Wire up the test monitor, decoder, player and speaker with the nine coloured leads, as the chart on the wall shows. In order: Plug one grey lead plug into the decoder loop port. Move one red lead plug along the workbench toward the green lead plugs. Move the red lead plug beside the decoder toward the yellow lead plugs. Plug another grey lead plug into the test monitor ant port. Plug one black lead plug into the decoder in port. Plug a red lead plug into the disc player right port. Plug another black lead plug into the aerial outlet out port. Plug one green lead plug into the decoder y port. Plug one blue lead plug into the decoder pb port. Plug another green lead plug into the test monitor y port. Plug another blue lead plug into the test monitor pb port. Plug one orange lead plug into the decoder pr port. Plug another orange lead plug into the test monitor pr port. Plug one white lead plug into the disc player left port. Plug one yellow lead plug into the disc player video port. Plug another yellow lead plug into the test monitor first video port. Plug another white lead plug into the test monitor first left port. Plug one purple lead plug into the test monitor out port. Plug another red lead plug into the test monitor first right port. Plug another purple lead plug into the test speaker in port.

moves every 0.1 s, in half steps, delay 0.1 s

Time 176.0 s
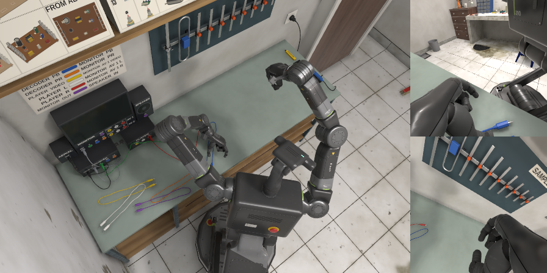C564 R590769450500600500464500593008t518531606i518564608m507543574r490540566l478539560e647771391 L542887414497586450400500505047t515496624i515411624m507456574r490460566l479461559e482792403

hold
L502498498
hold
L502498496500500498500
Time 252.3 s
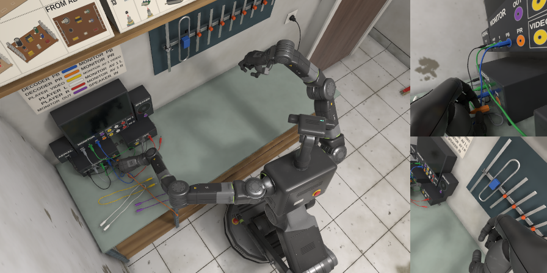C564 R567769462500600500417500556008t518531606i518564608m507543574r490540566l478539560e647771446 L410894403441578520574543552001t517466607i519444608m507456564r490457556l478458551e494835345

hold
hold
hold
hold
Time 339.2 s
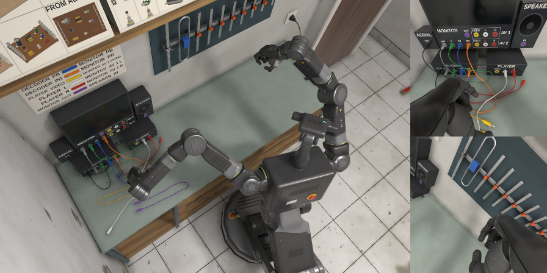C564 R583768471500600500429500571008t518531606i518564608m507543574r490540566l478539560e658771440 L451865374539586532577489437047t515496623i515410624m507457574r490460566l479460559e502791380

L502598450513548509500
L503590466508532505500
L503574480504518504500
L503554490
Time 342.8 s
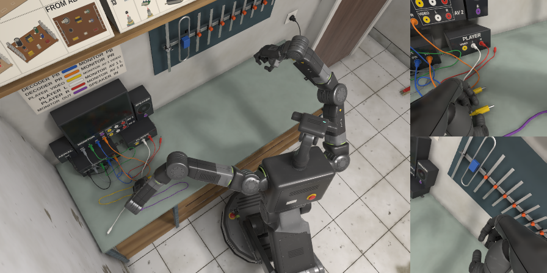C564 R583768472500600500429500571008t518531606i518564608m507543574r490540566l478539560e658772441 L456900374545586522544500410008t517470606i518438607m507457574r490460566l479461559e492809369

L502508498t500500501
L502508498
Lr501500500
L502500500
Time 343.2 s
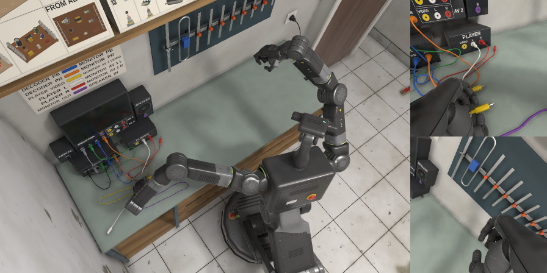C564 R583768472500600500429500571008t518531606i518564608m507543574r490540566l478539560e658772441 L456901374545586522544500410009t518470606i518436608m507456575r489460566l479461559e492811368

hold
Lt500495500i500505500
hold
Li500505500
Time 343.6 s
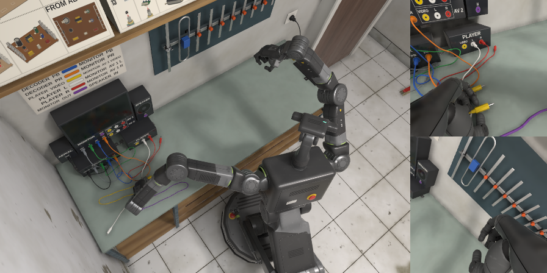C564 R583768472500600500429500571008t518531606i518564608m507543574r490540566l478539560e658772441 L456901374545586522544500410004t518467606i518440607m507456575r490460566l479461559e492811368

Li500505500
Lt499501500i500502500
Lt500499499i501503499m500500499r500500499
Lt500495497i501507497m500500497r500500497l500499498
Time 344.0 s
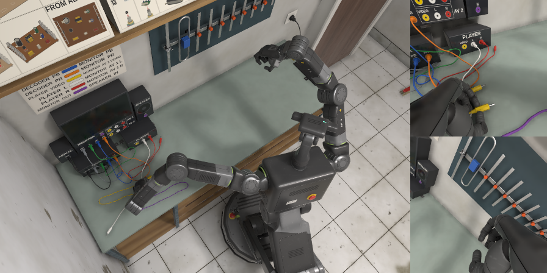C564 R583768472500600500429500571008t518531606i518564608m507543574r490540566l478539560e658772441 L456901374545586522544500410002t518466606i518442608m507456575r490460566l479461559e491811368

Lt501491496i502509496l501500497
L502496498m500500497r500500497l501499497
L502490496t500491496i501508496m500500497r500500497l501499497
L498482496t500492497m500500497
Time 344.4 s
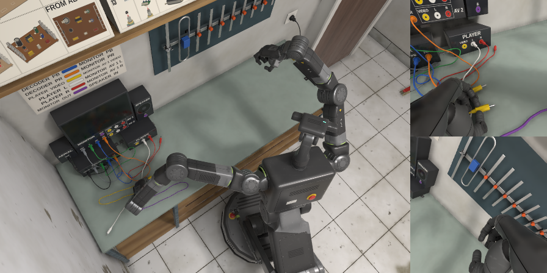C564 R583768472500600500429500571008t518531606i518564608m507543574r490540566l478539560e658772440 L455901374545586522544500410000t518465606i519444607m507456571r491460563l479461556e491811368

L496472496t500495498i500505498m500500497r500500497l500500498e502490496
L494464496t501496498i501504498m500500497r500500497l500500498e504486498
L492456495m500500497l500500498e504486502
L491458493m500500497r499499498l500499498e504488502
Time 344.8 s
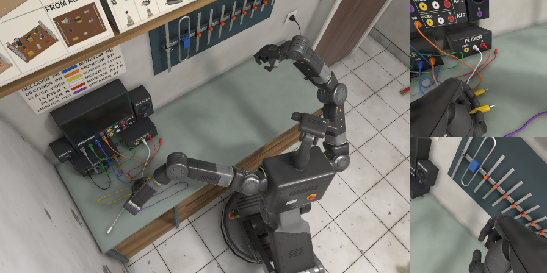C564 R583768471500600500429500571008t518531606i518564608m507543574r490540566l478539560e658771441 L454896373545586522544500410001t518465606i519444608m507456567r491460559l479460553e492809368

L492464495t500496498m500500497
L496476496
L500486498r500498499
hold
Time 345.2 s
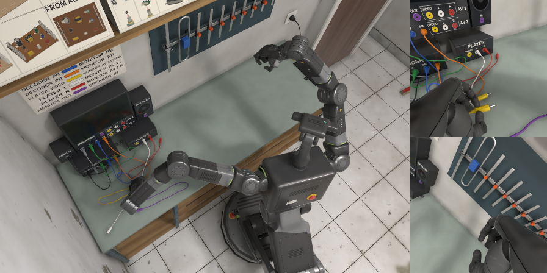C564 R583768472500600500429500571008t518531606i518564608m507543574r490540566l478539560e658771441 L452891373545586522544500410001t518465606i519444608m507456564r490459558l479459552e493806369

hold
hold
L496478502498494500500
L487458509496488498500
L478446526494470496500
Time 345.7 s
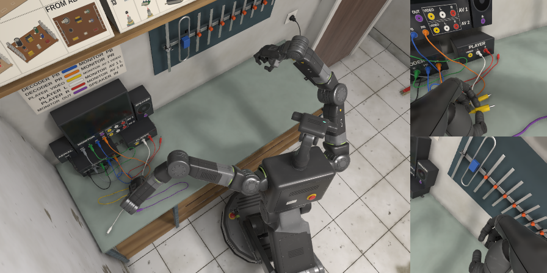C564 R583768471500600500429500571008t518531606i518564608m507543574r490540566l478539560e658771441 L452889373545587522546499411001t518465606i519444608m507456564r490458557l479459552e493806369

L475450540489454493500
L476462552487442489500
L478476556485438487500t501495498m500499500l500499500e533466562
L482490555487438487500t501496498
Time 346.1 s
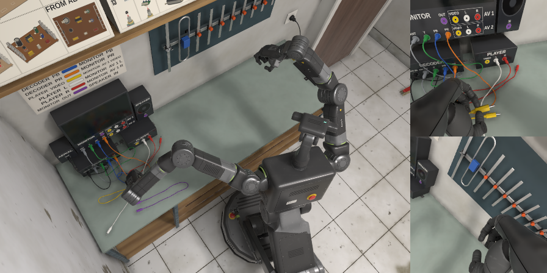C564 R583768472500600500429500571008t518531606i518564608m507543574r490540566l478539560e658771441 L447880381542586529570490429001t518465606i519444608m507456564r490458557l479459552e498799378

L486494553489436485500t501495498i501505498r500499499
L492498551491436485500t501494497i501506497m500500499l500500499
L498502550493436482500t500495498i500505498
L502504550495436482500t500496498i500504498e539494563
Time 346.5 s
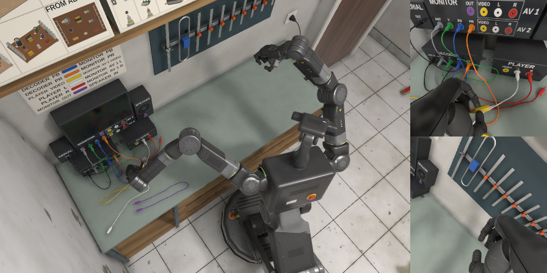C564 R583768472500600500429500571008t518531606i518564608m507543574r490540566l478539560e658771440 L443880392536584540591477466001t518465606i519444608m507455563r490457556l478458551e504794391

L502508550497436482500t501495498
L504510552499436482500t501496498
L504514554501438482500t501495498i501505497
L504516554503440482500i501504498
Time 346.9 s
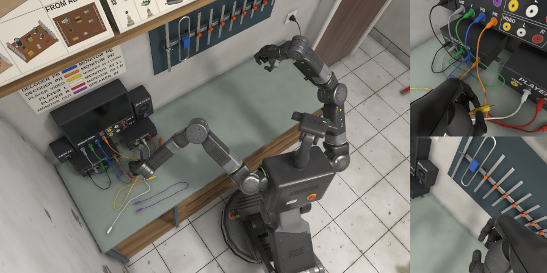C564 R583768472500600500429500571008t518531606i518564608m507543574r490540566l478539560e658771440 L443882403526581552593465507001t518465606i519444608m507455563r490457556l478458551e512794403

L504518554505444484500m500500501e531516546
L502518548505452488500l500500501
L499520544505460490500t500496498
L495526544503468492500
